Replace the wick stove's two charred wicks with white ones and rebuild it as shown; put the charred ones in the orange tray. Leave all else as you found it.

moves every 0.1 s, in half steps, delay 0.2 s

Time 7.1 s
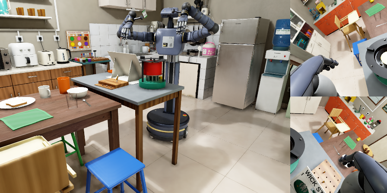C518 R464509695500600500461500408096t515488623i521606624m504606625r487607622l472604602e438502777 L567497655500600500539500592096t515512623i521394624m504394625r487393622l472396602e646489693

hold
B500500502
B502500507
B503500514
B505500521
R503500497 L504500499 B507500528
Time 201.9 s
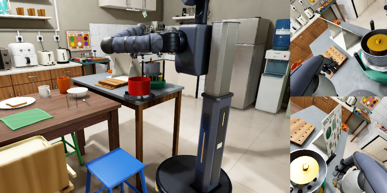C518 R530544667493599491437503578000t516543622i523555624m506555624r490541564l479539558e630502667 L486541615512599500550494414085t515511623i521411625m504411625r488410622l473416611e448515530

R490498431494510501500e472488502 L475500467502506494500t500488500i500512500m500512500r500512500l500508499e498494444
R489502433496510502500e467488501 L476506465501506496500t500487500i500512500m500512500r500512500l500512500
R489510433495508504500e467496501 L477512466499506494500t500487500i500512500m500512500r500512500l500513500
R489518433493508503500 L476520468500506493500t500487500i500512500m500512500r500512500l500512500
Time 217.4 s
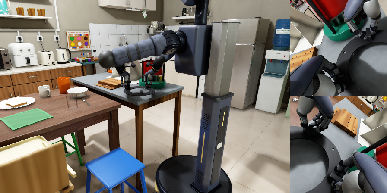C518 R506593607502600492432507573006t515534625i525555626m506555624r490542556l478541552e574522652 L466593598502600493471493404006t515464624i522443626m505442625r488449622l472446609e451530501

R506458509 L505458511e494484508
R508434516 L508434516
R509416519 L509416521498502499500
R510410520498500499500 L511408523
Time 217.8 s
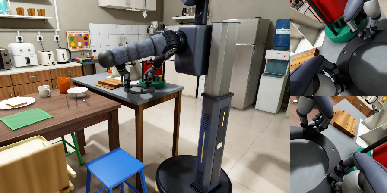C518 R506587608502600492432507573006t515534625i525555626m506555624r490543556l478542551e576516654 L466587599502600492471493404006t515464624i522443626m505442625r488449622l472446609e450527502

R509408521e525452516 L509408521500502500500e493490513
R508406520500502500500 L508408523e492478529
R509408519 L510408524e490472537
R510408520 L511408523497502500500e491470540
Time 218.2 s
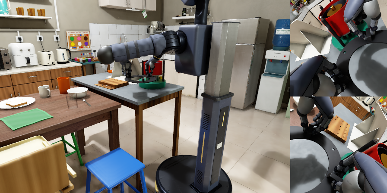C518 R508567613502600492432507573006t515534625i525555626m506555624r490543556l478542551e581505657 L468567604502600493470494405006t516464624i522443626m505443625r488449622l472446609e449523508

R511410523498500499500 L511410525
R516420536498502499500 L516422539500502500500
R521434552 L522436555500504500500
R528450567500502500500 L527450572t503473488m500507497
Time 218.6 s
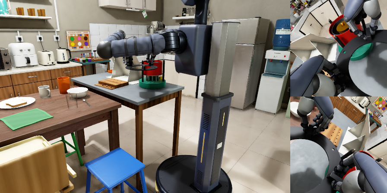C518 R511547618502600492433507574006t515534625i525555626m506555624r490543556l478542551e588495659 L470547610502600492469493405006t515465624i522444625m505443625r488449622l472446609e447518518

R532464575500504500500 L532462582498504499500
R534478579498504499500 L534478586
R536490580498504499500i495484493m500491496 L534490586500504500500
R536500580500504500500 L534500586500506500500
